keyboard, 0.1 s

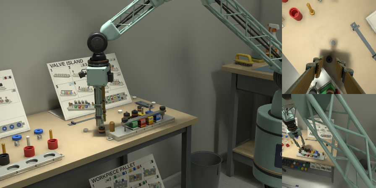R -188 553 1500, -1 100 0, 7 0 100, 45. Base. Camera 621, -1 28 96, 100 2 0

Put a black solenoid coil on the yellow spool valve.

> f5
